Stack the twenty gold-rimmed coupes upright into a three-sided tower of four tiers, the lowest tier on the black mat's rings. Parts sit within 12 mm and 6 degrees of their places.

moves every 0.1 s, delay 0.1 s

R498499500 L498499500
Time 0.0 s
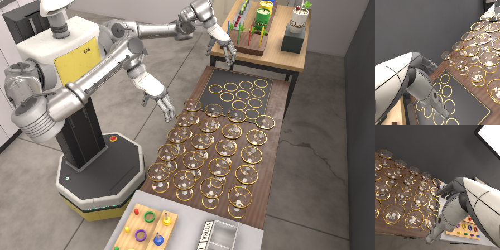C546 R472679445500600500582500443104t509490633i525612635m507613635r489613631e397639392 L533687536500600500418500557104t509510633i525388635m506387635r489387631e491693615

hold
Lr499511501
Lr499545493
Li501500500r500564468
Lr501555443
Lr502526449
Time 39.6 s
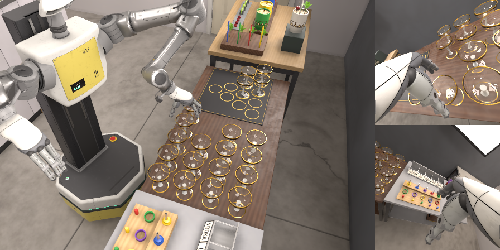C546 R402660373501600500582500443104t509490633i525612635m507613635r489613631e298635392 L495728486500600500400500493101t509508634i525391636m507390636r489457571e504638557

hold
R500498503 L501500502
L501501503
hold
hold
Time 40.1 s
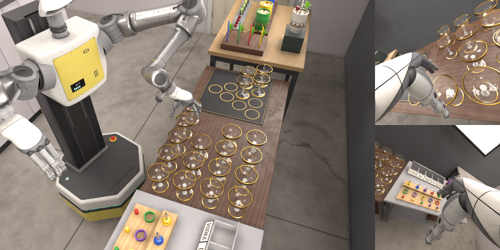C546 R402660374500600500582500443104t509490633i525612635m507613635r489613631e298635391 L495728487500600500400500493101t509508634i525391636m507390636r489457571e504638557

hold
L500505501
L500511501t500498500i500501500m500501500e501506495
L500515501t501495500i500505500m500505500
L500514501t501492500i500508500m500508500
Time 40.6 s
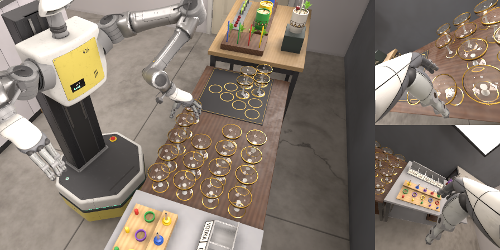C546 R402660374500600500582500443104t509490633i525612635m507613635r489613631e298636391 L495731487500600500400500493101t509508634i525391636m507391636r489457571e504640557

L499511502t502491500i500510500m500510500
L499506502t502490500i500510500m500511500
Lt500498500i500499500m500501500
Lt500494501i500501500m500502500r500500499
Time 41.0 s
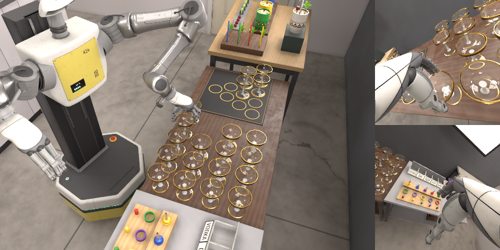C546 R402660374500600500582500443104t509490633i525612635m507613635r489613631e298636391 L495735487500600500400500493081t511498634i525401636m507400636r489457571e505643555

L500500501t500488501i500503501m500504500r500500497
Lt500486501m500506500
L500499501t500487500i500505500m500507499r500500497
L501493501t500488500r500500497
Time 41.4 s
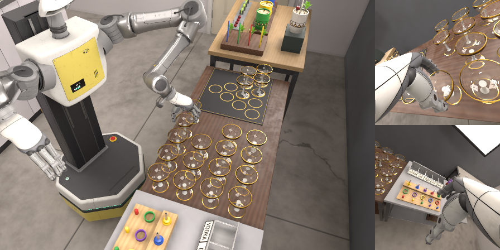C546 R402660374500600500582500443104t509490633i525612635m507613635r489613631e298636391 L495735487500600500400500493079t511496634i525401636m507400636r489457569e505643555

L502484502t500488500r500500497
L504473502t500488500r500500497
L509466501t500488500r500499497e494476512
L525472502500501500500t500488500r500499497e495481519
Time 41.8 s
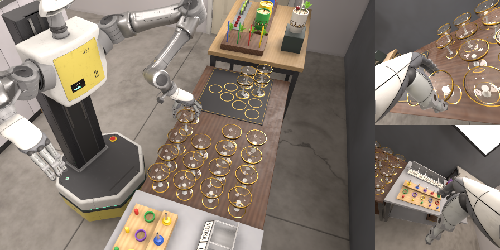C546 R402660374500600500582500443104t509490633i525612635m507613635r489613631e298636391 L497728487500600500400500493079t511496634i526401636m507400635r489457565e504639558

L541483504t500489500r500499497e498492524
L553495507500502500500t500489500e501502526
L557501510500502500500t500489500r500499498e502506524
L557503513500502500500t500488500e502508523
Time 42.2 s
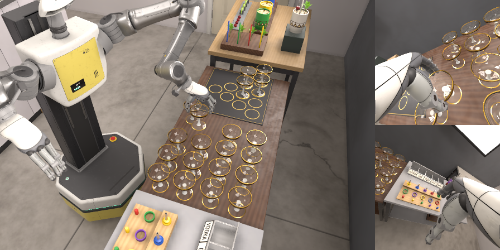C546 R402660374501600500582500443104t509490633i525612635m507613635r489613631e298636391 L515722489499600500400499495079t511496634i526401636m507400635r489456562e503635567

L556503516499502499500t499488500r500498499e501509522
L554503519499503499500t499488500e500509521
L554503522499503499500t499488500e500509520
L553503526499503499500t499488500e500509518
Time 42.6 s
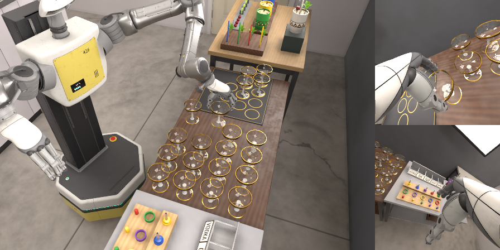C546 R402660374501600500582500443104t509490633i525612635m507613635r489613631e298636392 L538724495499600500400499499079t511496634i526401636m507400635r489454560e503638577

L551503529500503499500t499488500e499507518
L548503532500503499500t499488500e499508517
L547504535t499488500e499509516
L545504538499502499500t499489500e498508517
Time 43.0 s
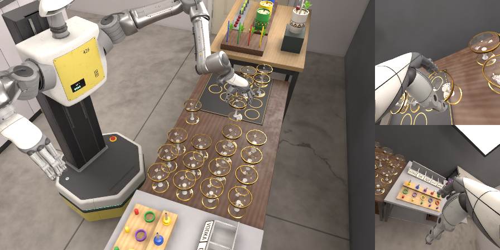C546 R402660374501600500582500443104t509490633i525612635m507613635r489613631e298636392 L559725508499600501400499503079t511496634i526401636m507400635r489453560e502640585

L543504540499503499500t499489500e498508516
L540503543t499488500m500507500e498507515
L537503544500502499500t499488500e498507513
L534503545500502499500t499488500e498507512
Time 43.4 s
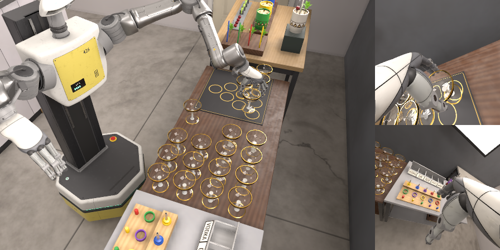C546 R402660374500600500582500443104t509490633i525612635m507613635r489613631e298635392 L577727525499600500400499506079t511496634i526401636m507400635r489453560e501643593

L530503542t499488500e498507510
L520504532500501499500t499488501e499506507
L511504519t499488501
L504501508t499488500
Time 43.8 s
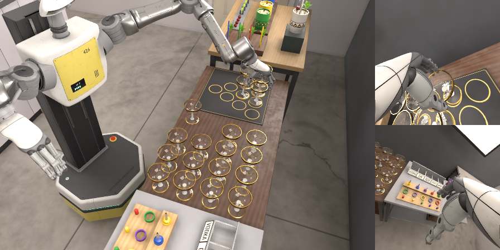C546 R402660374500600500582500443104t509490633i525612635m507613635r489613631e298636391 L588729540499600500400499509079t511496634i526401636m507400635r489453560e500645598

L500500503t499488500
Lt499488500
Lt499489500
Lt499489500
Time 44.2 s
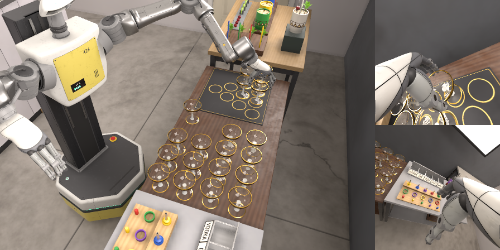C546 R402660374500600500582500443104t509490633i525612635m507613635r489613631e298636392 L589730541500600500400500509079t511496634i526401636m507400635r489453560e500646598

Lt499489500
L499498500t499488500
L499498499t499488500
Lt499488500
Lt499489500
Lt499489500
Lt499489500
